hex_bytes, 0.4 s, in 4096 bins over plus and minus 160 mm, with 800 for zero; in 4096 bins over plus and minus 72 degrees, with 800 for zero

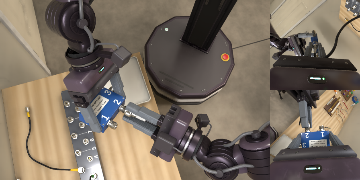R -54 567 128, 25 78 -57, -46 -42 -78, 89. L -7 579 124, -87 9 48, -25 76 -60, 19. Camera 895, 0 96 29, 100 0 0

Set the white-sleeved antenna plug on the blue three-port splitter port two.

8008008008008008005D18038038018077F8DA9FFF
